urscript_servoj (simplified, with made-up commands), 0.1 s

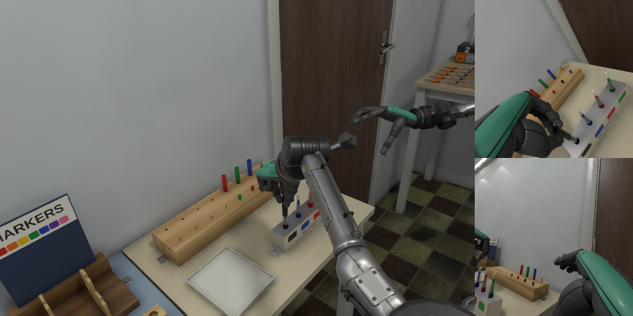R joints 29 69 -51 112 -151 -18 -119, 488 -127 141, 31 79 -53, 69 19 70, 96, tips 15 -12 123, 21 106 124, 4 106 125, -13 107 122, -28 104 102. L joints 38 67 -33 117 63 -60 19, 501 239 138, 5 -6 -100, -92 38 -7, 4, tips 15 -37 124, 24 -58 126, 6 -54 125, -10 -41 58, -22 -42 52. Torso joints 270. Base. Camera 114 709 610, 64 -57 -51, -70 -70 -10
right: servoj([0.5134, 1.2086, -0.8940, 1.9537, -2.6307, -0.3106, -2.0849])
right: rq_move(0)
right: set_thumb([0.015, -0.012, 0.123])
right: set_index([0.021, 0.106, 0.124])
right: set_middle([0.004, 0.106, 0.125])
right: set_ring([-0.013, 0.107, 0.122])
right: set_little([-0.028, 0.104, 0.102])
left: servoj([0.6597, 1.1698, -0.5716, 2.0491, 1.1023, -1.0501, 0.3269])
left: rq_move(245)
left: set_thumb([0.015, -0.037, 0.124])
left: set_index([0.024, -0.058, 0.126])
left: set_middle([0.006, -0.054, 0.125])
left: set_ring([-0.010, -0.041, 0.058])
left: set_little([-0.022, -0.042, 0.052])
set_torso([0.270])
set_base([0.000, 0.000, 0.0000])

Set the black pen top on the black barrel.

left: servoj([0.6660, 1.1554, -0.5800, 2.0413, 1.0928, -1.0592, 0.3268])
left: rq_move(255)
left: set_thumb([0.016, -0.045, 0.122])
left: set_index([0.023, -0.052, 0.124])
left: set_middle([0.006, -0.051, 0.123])
left: set_ring([-0.010, -0.042, 0.058])
left: set_little([-0.021, -0.041, 0.053])
set_base([0.000, 0.000, 0.0002])
